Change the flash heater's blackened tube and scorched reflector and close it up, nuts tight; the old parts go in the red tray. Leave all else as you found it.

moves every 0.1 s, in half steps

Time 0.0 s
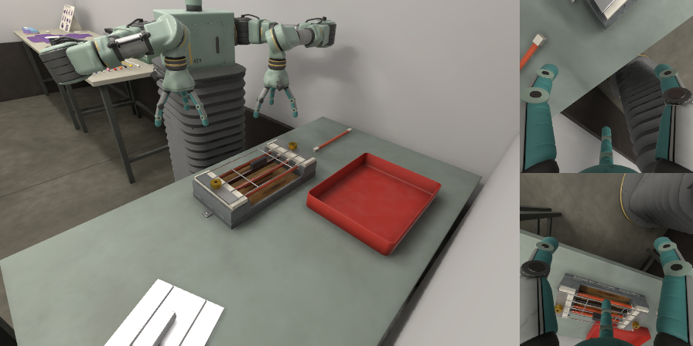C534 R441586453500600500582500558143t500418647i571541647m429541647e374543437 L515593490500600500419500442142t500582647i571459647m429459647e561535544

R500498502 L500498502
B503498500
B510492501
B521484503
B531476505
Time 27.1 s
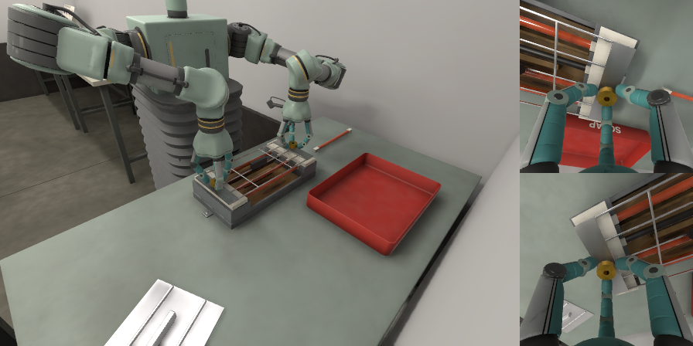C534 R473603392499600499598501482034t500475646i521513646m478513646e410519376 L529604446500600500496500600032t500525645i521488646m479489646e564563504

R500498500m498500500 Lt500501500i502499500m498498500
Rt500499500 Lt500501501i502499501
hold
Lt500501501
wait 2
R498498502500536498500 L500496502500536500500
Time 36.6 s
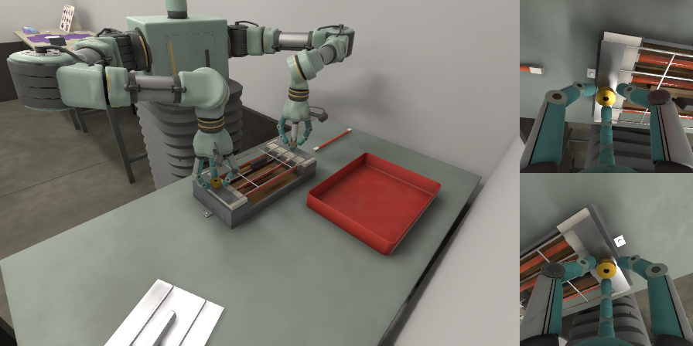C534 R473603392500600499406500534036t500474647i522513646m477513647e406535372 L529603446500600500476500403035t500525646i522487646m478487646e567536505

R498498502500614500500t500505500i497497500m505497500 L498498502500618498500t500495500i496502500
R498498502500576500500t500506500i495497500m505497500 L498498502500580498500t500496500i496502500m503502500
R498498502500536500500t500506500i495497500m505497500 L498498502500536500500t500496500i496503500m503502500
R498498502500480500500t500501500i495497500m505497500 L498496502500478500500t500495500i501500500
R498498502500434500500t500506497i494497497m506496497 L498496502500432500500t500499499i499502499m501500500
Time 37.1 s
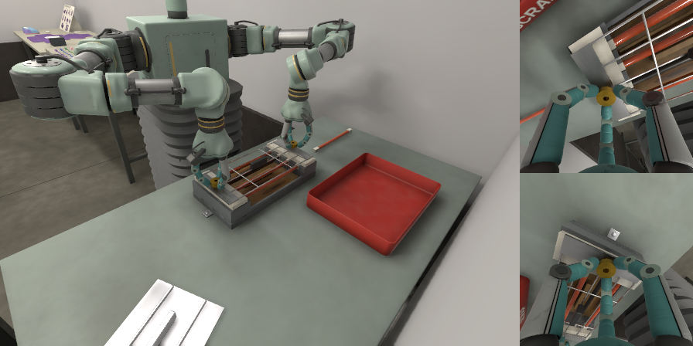C534 R473603392500600500433500574026t500479648i518510648m483510648e406538372 L529603446500600500432500427026t500520647i518489647m481489646e566533505

R498498502500396500500t500515493i484491491m516491491 L498498502500392500500t500492496i488507494m510506495
R498498502500374500500t500522488i476485483m525486483 L500498502500370500500t500486492i480511489m518510490
R500498502500364500500t500524487i475484482m526486482 L500498502498358500500t500487494i482509491m514509492
R498496502500360500500t500523488m525485482 L500498502498356500500t500486493i480510489m516509491
R498496502500358500500 L500496502498354500500t500485493i480511489m517509491
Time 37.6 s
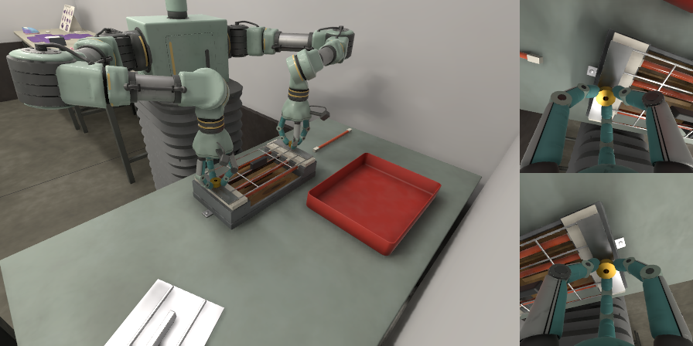C534 R473603392500600500400500500022t500481646i516511646m485510646e407533373 L529603446501600500512500401023t500519646i517490646m483491645e567538505

R500496502500358500500t500522489 L498496502500354500500t500483492i478512487m520510489
R500496502500358500500 L498496502500354500500t500484492i479511488m518509490
R500496504500358500500 L498496502500354500500t500483492i478512487m520510489
R500496504500358500500i477482484 L498496502498354500500t500485492i479511488m518509490
R500496504500358500500 L498496502498354500500t500483492i477512487m519510489
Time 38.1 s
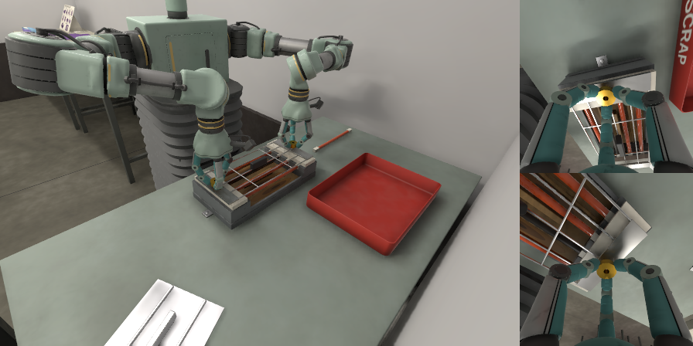C534 R473603392500600499447499415022t500481646i516511646m485510646e408527373 L530603446501600500592499461022t500518646i517490646m483491645e567546505

R500496504500358500500 L498496502498354500500t500485493i480511489m517509491
R500496504500358500500 L496496502500354502500
R498496504500358500500 L496496502500354502500t500483492i477512487m519510489
R498496504500358500500 L496496502500354500500t500481490i475513485m522511487
R498494506500360500500 L496496502498354500500t500480489i474514483m523512486
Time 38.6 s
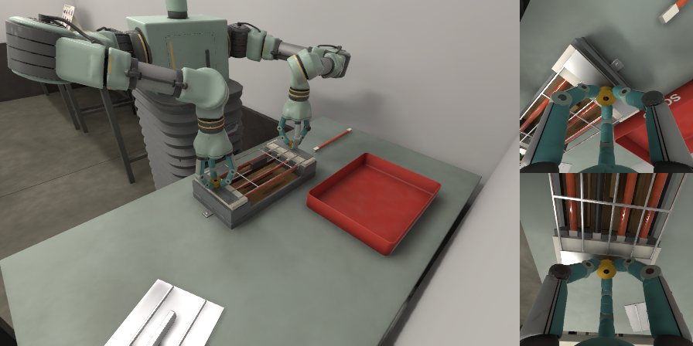C534 R473603392500600499544499410022t500481646i516511646m485510646e409522375 L530603446500600500580500559022t500518646i517490646m483491645e566554505

R498492506500360500500i477481483m525484482 L496494502498356500500
R498490504500370502500 L498492502498366500500
R498490504502386502500 L498490500500382500500
R498492504500424502500 L498492500500420500500
R498494504502460500500m524484483
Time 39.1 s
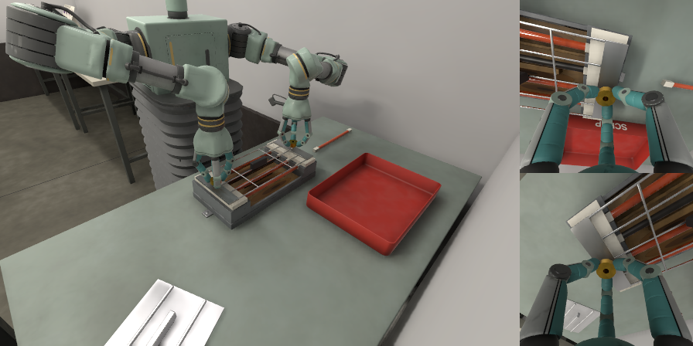C534 R473602392500600499597500476022t500480647i517510646m485510646e410519376 L530602446500600500503500600022t500518645i516489646m483492645e565561504

Lt500481490m524510486
hold
R498496504500500500500
hold
R498488504t500522488i477482483m523483483 L498488502
R496474504500502500500 L498474502
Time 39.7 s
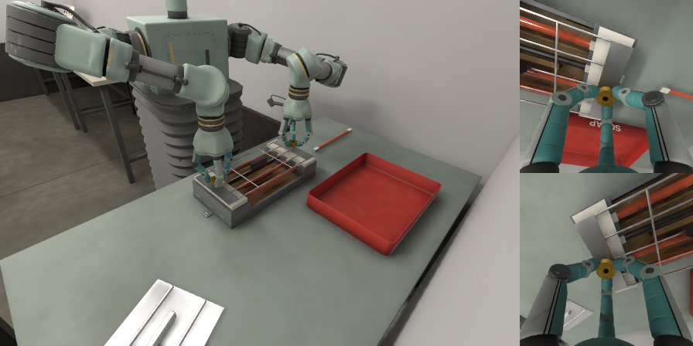C534 R473602392500600499598500482022t500480647i517510646m485509646e410518376 L530602446500600500497500600022t500518645i517489646m483491645e565561504

R498464496500508500500 L502466504500504500500
R497464482500520500500 L511466507500512500500t500484492i477514486m521509488
R499478458500540500500m522484485 L523478510500522500500t500487494i482511490m517506492
R499496436500560500500 L537492513500530500500t500485493i479513488m520507490
R500516418500576500500 L547508516500538500500t500483492i476514485m522509488
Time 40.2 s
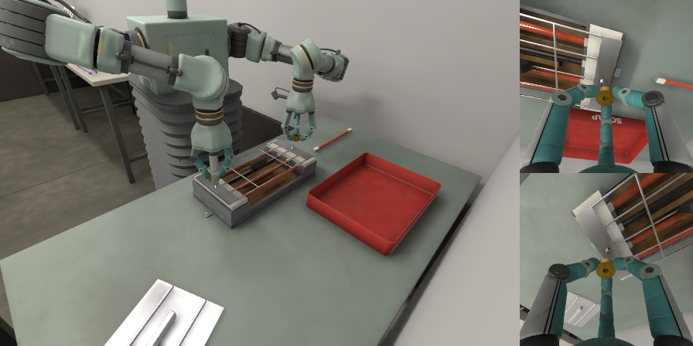C534 R473597387500600499594500465022t500480647i517509646m486509645e407516376 L533597448500600500507500600022t500518646i517490646m483490645e566556506

R497534406500588500500 L552520520500542500500t500481490i473515482m524511485
R496546402500592498500 L554526522500546500500
R497554404500590498500 L552532524500544500500
R497558410500582498500 L552534522500544498500i474515483m523511486
R498560420500574500500t500523488m521483485 L550536520500542498500
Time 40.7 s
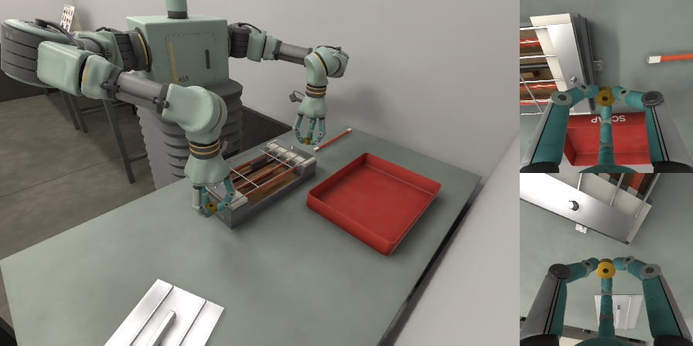C534 R473606367500600500555500416022t500480647i517509646m486509645e406525374 L544603452500600500537500593022t500517645i517489646m484490645e568556517

R499560432498564500500 L546538519500540498500
R498558444498554500500 L544538519500536500500
R499552458498540500500 L539538517500534500500i473515482
R498548472500528500500 L537538517500532500500
R499540486500516498500 L533540515500528500500
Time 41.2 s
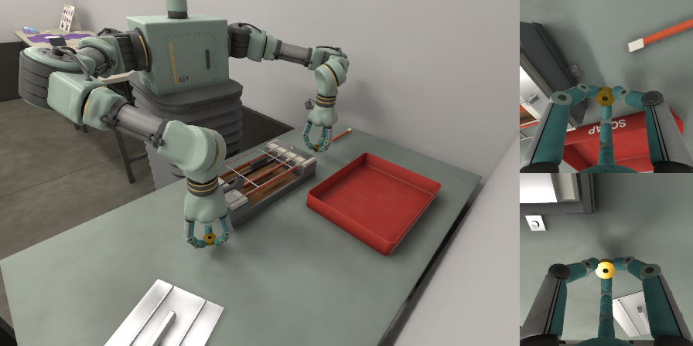C534 R474618355500600500520500402022t500480647i517509646m485509645e409535373 L553612455500600500560500580022t500517645i517489646m484490645e569557524

R498532494 L531542514500526500500
R498520500 L525542510500522498500
L519542509500516498500
L510538505500510498500
Rm520483485 L506530504
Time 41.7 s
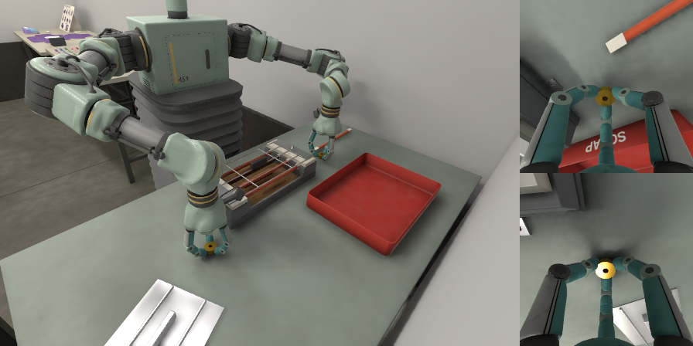C534 R474623354501600500517500401022t500480647i517509646m485509645e410538373 L559621457500600500571500570022t500517645i517489646m484490645e569561527

Rt500512495i487491493m511491494 L500520502t500491496i485508493m512506494
Rt500501500i499500500m501500500 Lt500501500i499500500m501500500
Rt500499500i501501500m499501500 Lt500501500i501499500m499499500
Rt500498500i502501500m498501500 Lt500502500i502499500m498499500
Rt500497499i503501499m497501499 Lt500503500i503499500m498498500
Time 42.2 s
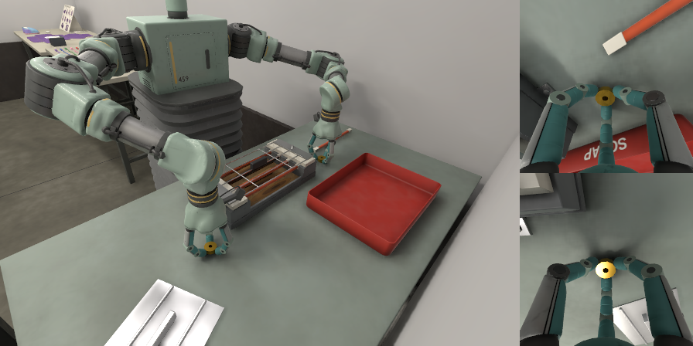C534 R474623354501600500517500402027t500477648i519510647m483510646e410538373 L559624457501600500572500569027t500520646i519488647m481489646e568562527

Rt500493499i507503500m493504500 Lt500509500i507496500m493496500
Rt500492499i508505500m491505500 Lt500509501i507496500m492495501
Ri506504501 Li505497500m494497501
Rt500498500 Lt500503501
Ri501501500 Lt500502500i501500500
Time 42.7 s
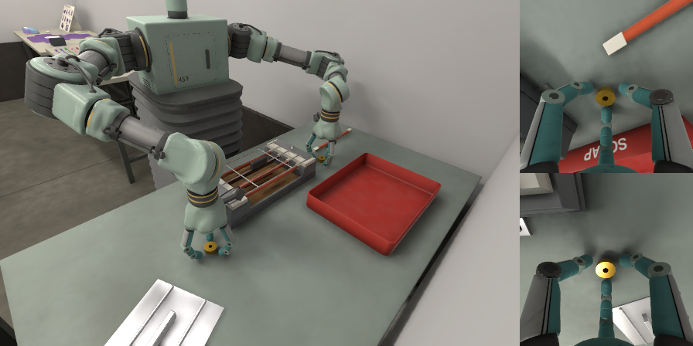C534 R474623354501600500517500402046t500469646i527515647m474515646e410538373 L559624457501600500572500569045t500530647i526484647m474485647e568562527

hold
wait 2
R498480500t500504500i496498500m503499501 L498486502
R498458502500502500500t500503499i495498498m503498499 L498472502
R503430512500512500500t500510497i487493495m512493496 L498456504
R508412527500528500500t500502499i497499499m503498499 L499450510
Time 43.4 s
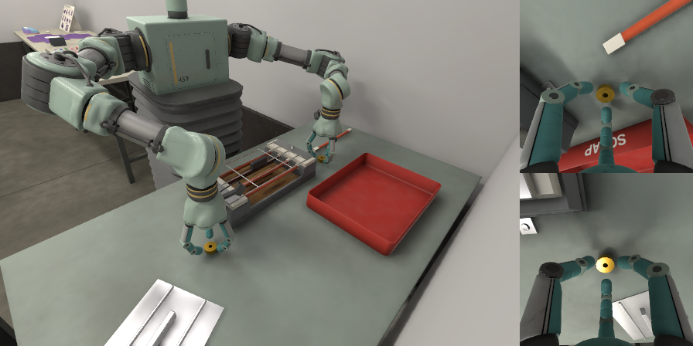C534 R474618355500600500516500401035t500474645i521512645m478513645e409535373 L559621457501600500572500569045t500531647i527484647m474485647e569560527

R518408551500554500500t500508498i491495497m510494497 L497454518500500502500
R526416572500576502500t500496502i504502503m496502502 L498464522
R533434588500594502500t500497502i505503503 L497478518
R535450594500600502500
R537464593500604500500
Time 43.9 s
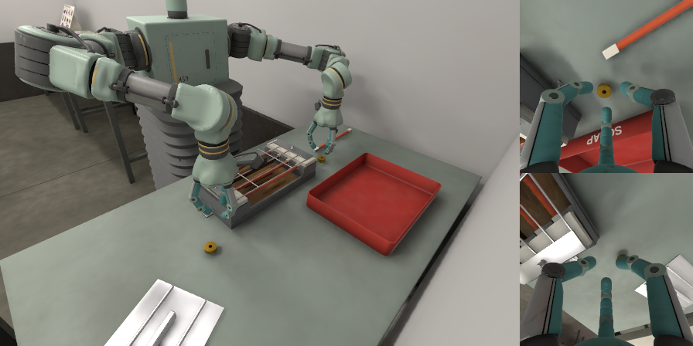C534 R479603368500600500465500406035t500474646i522513647m479512646e411526374 L559614461500600500572500570045t500531647i527484647m474485647e569557530

R535472592500604500500
R535478594500604500500 L498496500
R533482594500604500500
R535486594500604500500
R535488594500604500500
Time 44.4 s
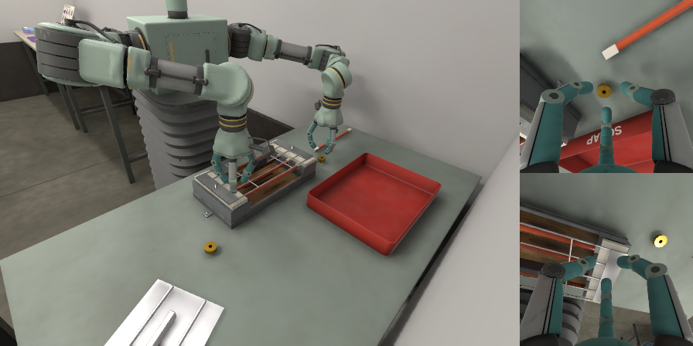C534 R487598388500600499411499454037t500474647i523513647m478513646e419525376 L559614461500600500572500569045t500531647i527484647m474485647e569557530

R535492594500604500500
R533494594502604500500
R533496594500604498500
R533498592500604498500
R533500588500600500500
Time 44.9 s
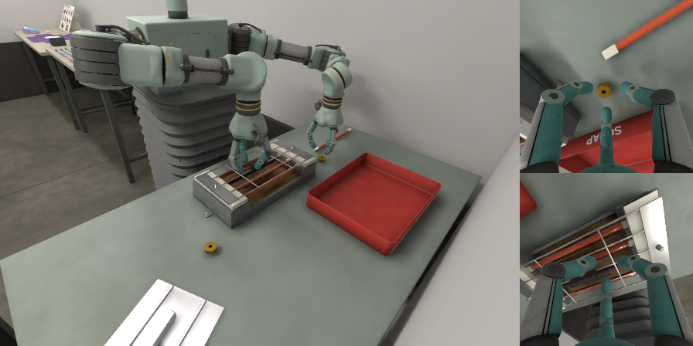C534 R495598407500600499403500526037t500474647i523513647m478513646e430528380 L559614461500600500572500569045t500531647i527484647m474485647e569557530

R530502582500592500500
R525502568500576500500
R518502553500558500500
R510500529500536498500
R501498514
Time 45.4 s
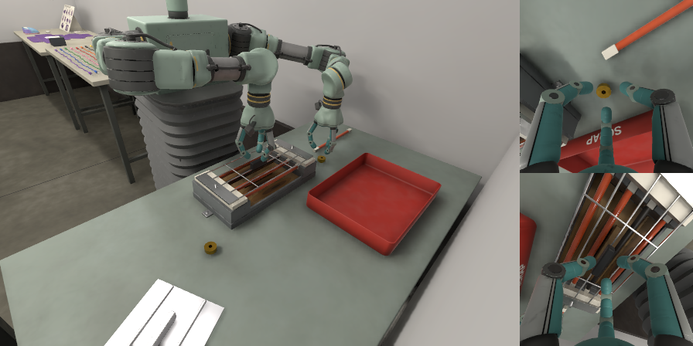C534 R500598420500600499429500570037t500474647i523513647m478513646e440531385 L559614461500600500572500569045t500531647i527484647m474485647e569557530

hold
hold
hold
hold
R498512498502500500500
R498524496
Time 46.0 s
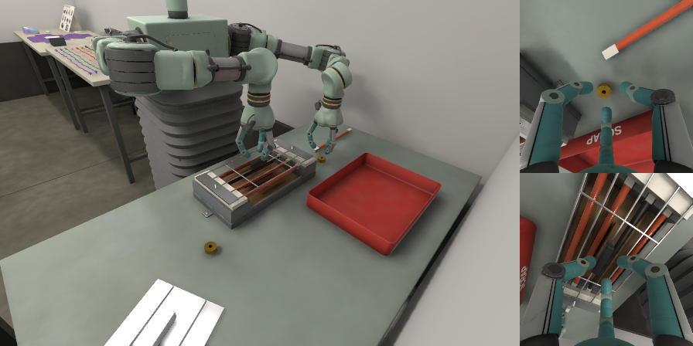C534 R500599421500600499431501572037t500474647i523513647m478513646e440532385 L559614461500600500572500569045t500531647i527484647m474485647e569557530

R498534496
R498528498500498500500
R496518500
R496508502
R496500502500500500500
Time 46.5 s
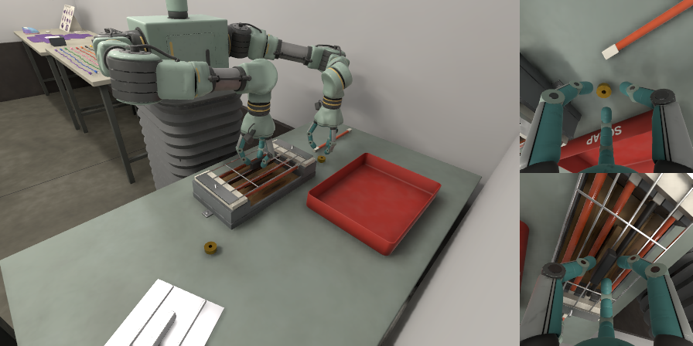C534 R500604420500600500430500572037t500474647i523513647m478513646e440536384 L559614461500600500572500569045t500531647i527484647m474485647e569557530

Rt500504500i496497500m503499501
Rt500505500i495497500m503498501
Rt500505500i495497500m504498500
Rt500505500i495497500m505497500
Rt500505500i495497500m505497500
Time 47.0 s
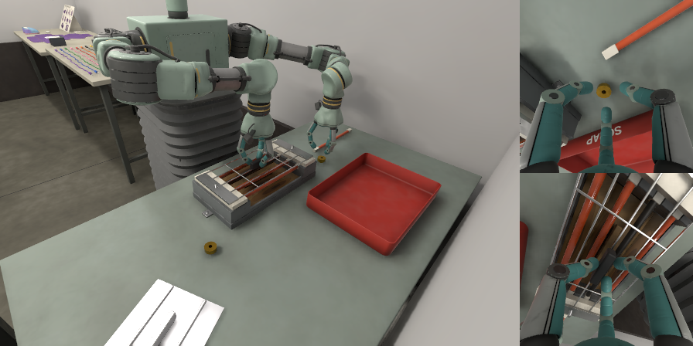C534 R500604420500600500430500572026t500479647i518510647m482511647e440536384 L559614461500600500572500569045t500531647i527484647m474485647e569557530

Rt500499500i495497500m505497500
R496498500t500499500i495497500m505497500
Ri494497499m505497499
Ri494497499m505497499
Ri494496499m503498499
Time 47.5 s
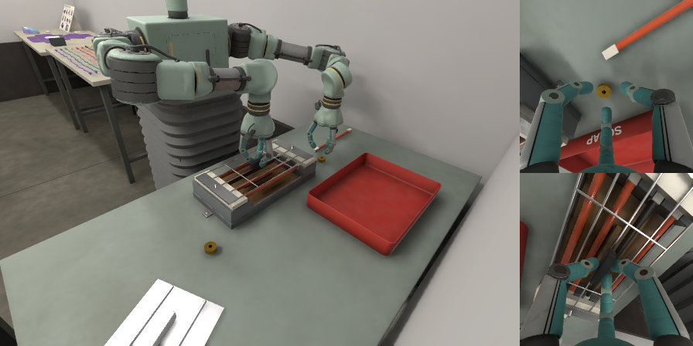C534 R500604420500600500430500572016t500479647i511507647m488507647e440536384 L559614461500600500572500569045t500531647i527484647m474485647e569557530

Rm499500500
Ri495496499m499500500
Rt500503499i498498499m501499500
Rt500514494i485490490m515491491
Rt500525487i473483477m528484479
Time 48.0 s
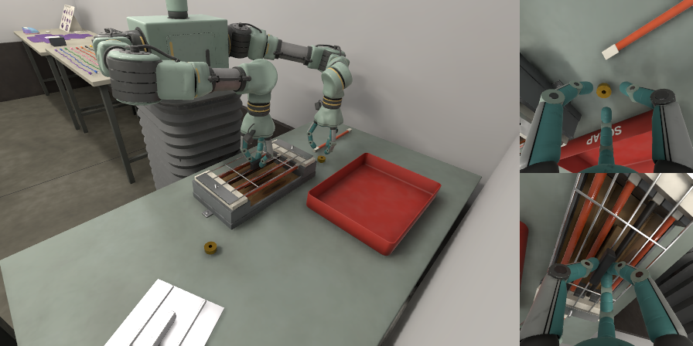C534 R500604420500600500430500572008t500480647i505505646m493505645e440536384 L559614461500600500572500569045t500531647i527484647m474485647e569557530

Rt500532480i467479466m532481469
Ri469480467m531481470
Ri468480467
hold
Rm530481471
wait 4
R496494500
hold
hold
R498490500
R498484500
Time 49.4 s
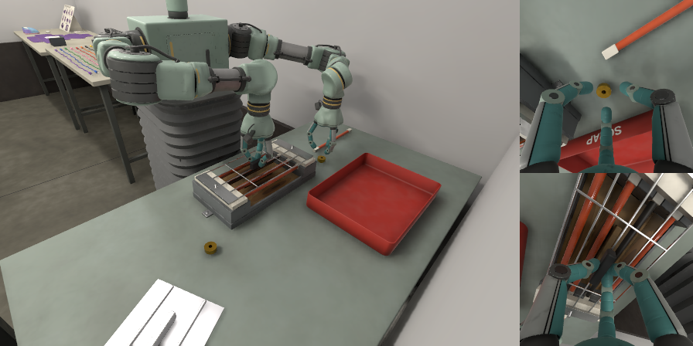C534 R500604420500600500430500572006t500481646i504505645m494505644e440536384 L559614461500600500572500569045t500531647i527484647m474485647e569557530

R498472500
R498462500
R496452500
R496446500
R494444498
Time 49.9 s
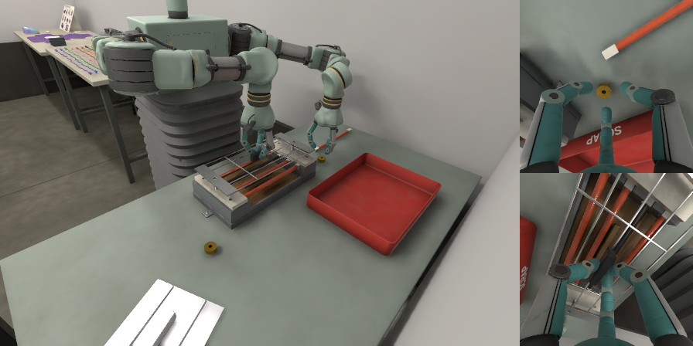C534 R500597420500600500430500572006t500481646i504505645m494505644e440531384 L559614461500600500572500569045t500531647i527484647m474485647e569557530

R490446497 L494496500t500504500i503498500m496498500
R477452486 L486486495t500512500i511494500m489494500
R460458473 L469472486t500518500i516491500m484490500
R438464455 L446454472
R421468440 L421442460t500508500m492495500
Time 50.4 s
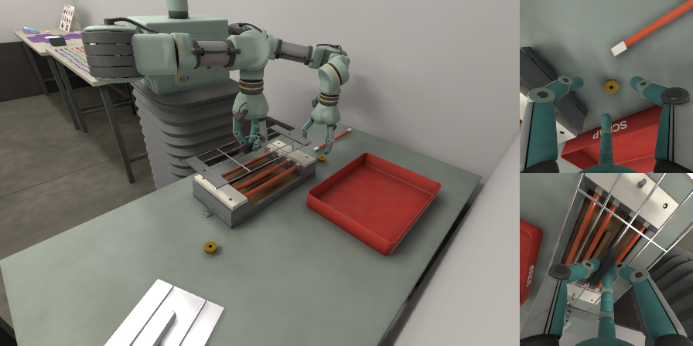C534 R494588415500600500430500572006t500481646i504505645m494505644e434525382 L554610458500600500572500569080t500548647i541476647m459476647e569556528

R408474431 L400438450
R400480425 L389438444
R398486426 L387444442
R398492426 L391456444
R400494425 L408478455
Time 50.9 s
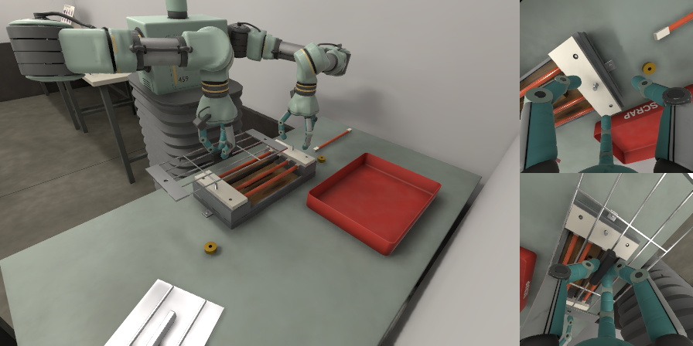C534 R476586401500600500430500572006t500481646i504505645m494505644e410523375 L534599447500600500572500570083t500550647i543475647m457475647e567552508

R400498425 L429500465
R400504425 L456522481
R400508425 L477534492
R400512427 L492530499
R402516427
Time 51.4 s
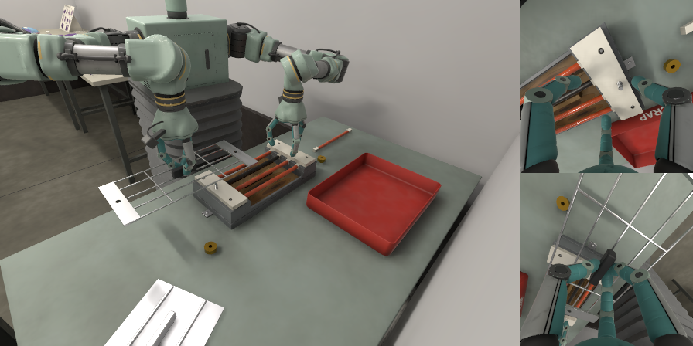C534 R453588383500600501430500572006t500481646i504505645m494505644e386525373 L525603442500600500572500569083t500550647i543475647m457475647e564556499

R402522429 L500504502
R404528429
R406538431
R411544433
R415556438
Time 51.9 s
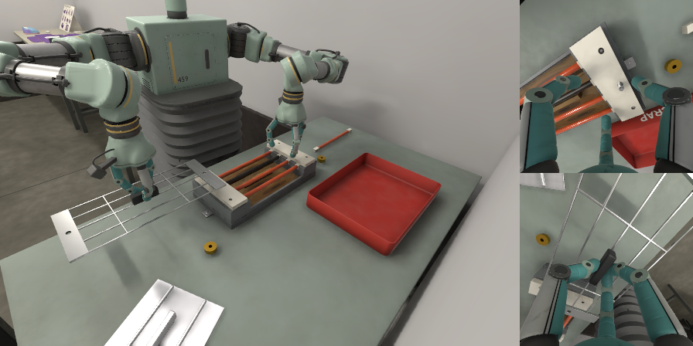C534 R434596368500600501430499572006t500481646i504505645m494505644e366530376 L525604442500600500572500569083t500550647i543475647m457475647e564556499

R423562444
R436570453
R449572462
R464570475
R475566486
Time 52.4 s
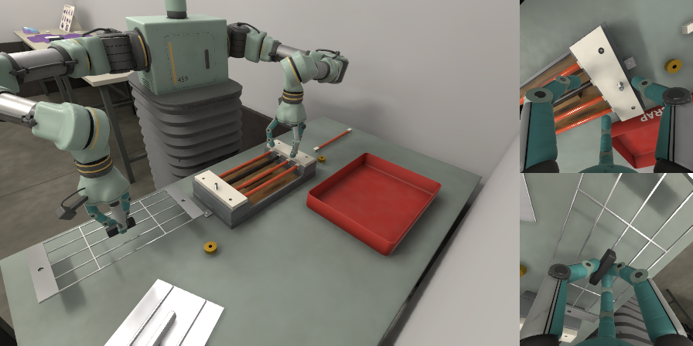C534 R422612359500600501430499572006t500481646i504505645m494505644e356538379 L525604442500600500572500569083t500550647i543475647m457475647e564556499

R485556493
R492546499
R498534500
R500526502t500524487i475483477m524485480
R502514502t500508497i490494494m509494495
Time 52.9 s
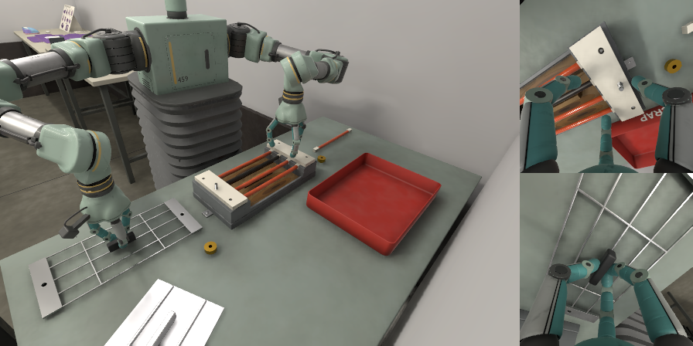C534 R420622358500600501430499572007t500481646i504505645m494505644e356542379 L525604442500600500572500569083t500550647i543475647m457475647e564556499

R500504504t500499500i501500500m499500500
Rt500498500i502501500m499501500
Rt500497499i502501499m498501499
Rt500497499i503502499m497502499
Rt500491500i515507500m488506501
